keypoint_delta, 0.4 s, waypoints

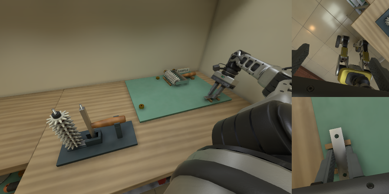R 366 371 518, -36 93 -12, -31 0 95, 21. L -396 -30 -27, 0 100 0, 70 0 72, 110. Base. Head -46 37. Camera 1271, 0 60 80, 100 0 0

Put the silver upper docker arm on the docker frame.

R377424438498500509503500494 L500500499 B500500500
